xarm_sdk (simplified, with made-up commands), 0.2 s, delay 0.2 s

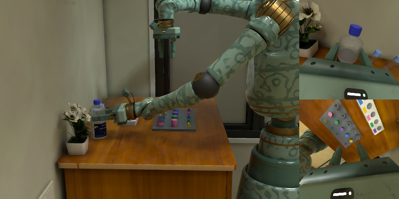R 499 -47 291, -1 0 -100, 97 -26 -1, 46. L 717 252 88, 97 18 -14, 18 -98 0, 59. Base. Camera 143 1578 520, 25 -93 -25, -97 -26 -2
right.set_servo_cartesian([498.7, -47.2, 291.3, -179.5, 0.3, 75.1])
right.set_gripper_position(356)
left.set_servo_cartesian([717.4, 251.9, 88.4, 178.8, -81.9, 11.8])
left.set_gripper_position(456)
base.move(0.0, 0.0, 0.0)

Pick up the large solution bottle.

right.set_servo_cartesian([498.6, -47.2, 291.8, -179.6, 0.3, 75.1])
left.set_servo_cartesian([699.1, 248.5, 118.3, 179.0, -81.9, 11.6])
left.set_gripper_position(413)
base.move(0.2, 0.0, 0.0)
